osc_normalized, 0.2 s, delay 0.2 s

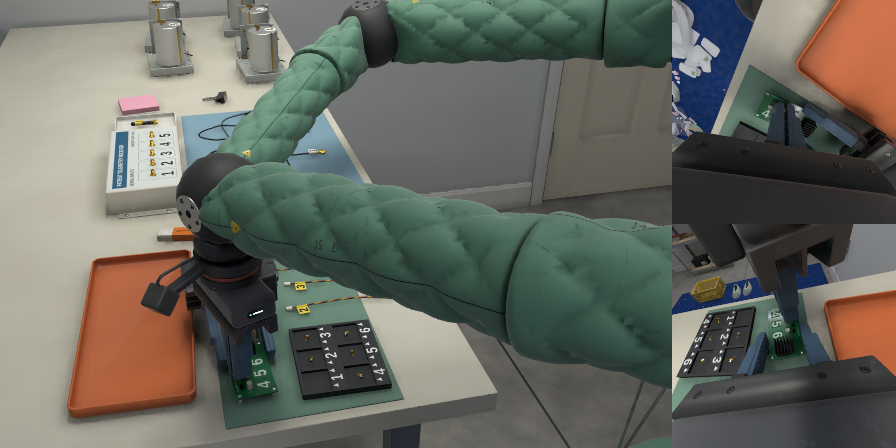R 851 -64 16, 2 88 -47, 100 -2 0, 45. L 864 -29 28, -1 0 -100, 24 -97 0, 2. Camera 959 600 571, -27 -82 -50, -95 32 0

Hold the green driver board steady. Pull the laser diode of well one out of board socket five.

[0.002, -0.001, -0.003, 0.000, 0.000, 0.000, 0.34, -0.002, 0.001, 0.032, 0.000, 0.000, 0.000, 1.00]
